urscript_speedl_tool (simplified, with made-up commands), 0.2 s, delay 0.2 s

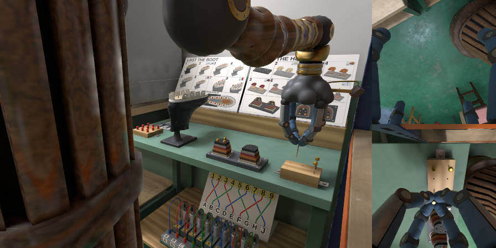R 326 209 593, 1 100 1, -99 1 -13, 6, tips 0 -13 178, 13 0 179, 0 12 178, -12 -1 178. L -452 44 813, 0 100 0, 95 0 -30, 195, tips 0 110 179, 110 0 179, 0 -110 179, -110 0 179. Base. Camera 321, 0 27 96, 100 0 0

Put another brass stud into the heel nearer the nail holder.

right: speedl(in_tool([-0.165, 0.186, -0.047, 0.00, 0.00, 0.00]), a=5)
right: rq_move(255)
right: set_thumb([0.000, 0.000, 0.000])
right: set_index([0.000, 0.000, 0.000])
right: set_middle([0.000, 0.000, 0.000])
right: set_ring([0.000, 0.000, 0.000])
left: speedl(in_tool([0.000, -0.002, 0.001, 0.00, 0.00, 0.00]), a=5)
left: rq_move(0)
left: set_thumb([0.000, 0.000, 0.000])
left: set_index([0.000, 0.000, 0.000])
left: set_middle([0.000, 0.000, 0.000])
left: set_ring([0.000, 0.000, 0.000])
set_base([0.000, 0.000, 0.00])
